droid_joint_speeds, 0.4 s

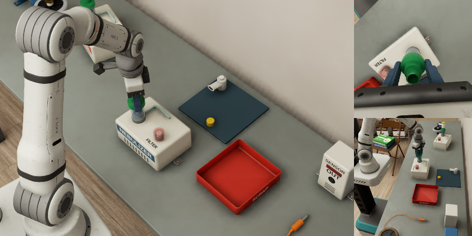R joints -29 18 121 0 42 -127, 434 211 983, 0 0 -100, 40 92 0, 49. Torso joints 518. Base. Camera -69 -832 2229, 34 56 -76, 82 -57 -5

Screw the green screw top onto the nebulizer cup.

[0.00, -0.01, 0.01, 0.00, -0.01, 1.28, 0.65, 0.000, 0.000, 0.000, 0.000]
